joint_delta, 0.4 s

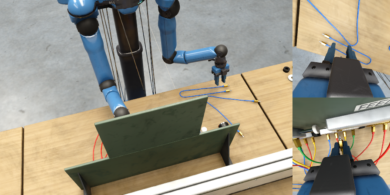R joints -8 19 101 -3 -100 7, 602 -152 184, 35 0 -94, 1 -100 0, 15. L joints 59 -4 122 12 -107 -44, 297 491 133, 26 4 -96, 18 -98 0, 37. Torso joints 833. Base. Camera 1206 -140 1473, -57 10 -82, 24 97 -6

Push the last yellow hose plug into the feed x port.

R506524463502514496485 L499500499500500500500 B500500500
